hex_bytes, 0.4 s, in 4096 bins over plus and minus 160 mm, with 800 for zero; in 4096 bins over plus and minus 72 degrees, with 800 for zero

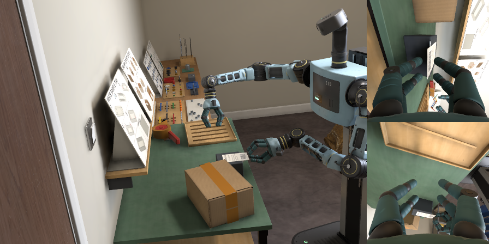R 68 833 2027, 0 93 -37, 94 12 31, 40, tips 18 -28 131, 19 28 131, -19 27 131, -19 -28 132. L 218 875 1724, -96 26 -4, -26 -97 -1, 21, tips 19 19 131, 19 -18 131, -19 -19 131, -19 19 131. Base. Camera 1756, -4 37 93, 99 11 0

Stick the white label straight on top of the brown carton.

800800800800800800A4480080080080080080080080080080080080081D83C907800800800CE78007F280780080A7FC80080F8088007F1808800800800
